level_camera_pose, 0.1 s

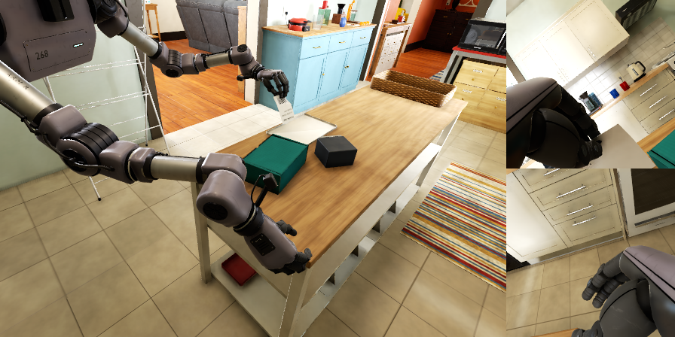R 121 472 383, 56 62 56, 43 36 -83, 34, tips 15 22 124, 23 72 125, 5 72 125, -13 72 122, -33 73 109. L 126 383 1036, 48 71 -52, -49 71 51, 0, tips 15 -44 123, 21 -55 125, 5 -56 125, -11 -51 121, -29 -53 109. Base. Camera 592, 3 58 81, 100 -5 0
R530618346556562556543536417034t500500500i500500500m500500500r500500500l500500500 L531596509548571448451571551000t500500500i500500500m500500500r500500500l500500500 B500500500

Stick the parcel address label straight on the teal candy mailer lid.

Rm500499500l500499500 L531596507549571449451571551000t501494498i500506498m500503498r500499500
